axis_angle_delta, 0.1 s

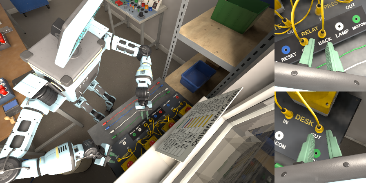R 487 -354 86, 52 4 -85, 22 -97 9, 24. L 553 -26 97, 33 -41 -85, -85 -52 -8, 24. Base. Camera 645 -311 983, -23 44 -87, 90 44 -1

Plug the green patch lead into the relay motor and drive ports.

right position: -1.4 0.3 2.0; rotation: -0.52 0.74 0.42 9.5; gripper: 2.0
left position: -0.4 2.6 2.2; rotation: 0.87 0.14 -0.46 9.7; gripper: 2.0
base: 0.0 0.0 0.0
